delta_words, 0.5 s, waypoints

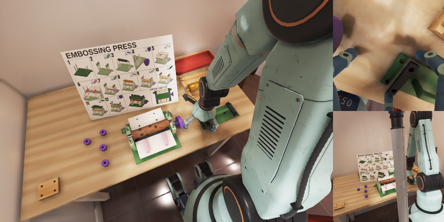R 150 625 305, 3 100 2, 93 -3 37, 110, tips 0 -67 146, 53 30 147, -53 31 147. Base. Head -22 60. Camera 642, 0 87 50, 100 0 0

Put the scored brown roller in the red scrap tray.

R up 25 tipaway 0 close 4t500506501i501500500m499500500 B500500500 E500499
